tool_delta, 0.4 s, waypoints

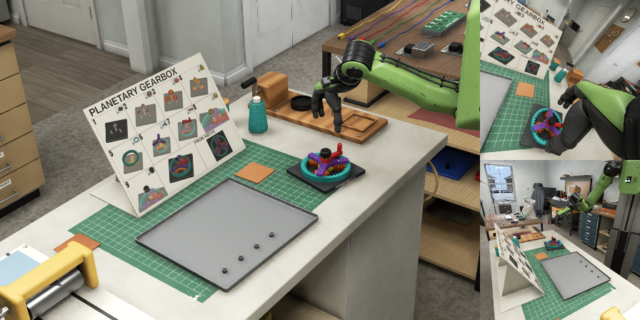R 166 859 1593, 0 100 0, -41 0 91, 75, tips 15 2 124, 24 92 125, 6 92 125, -10 41 66. Base. Camera 1060, -3 52 86, 100 6 0

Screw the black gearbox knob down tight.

done
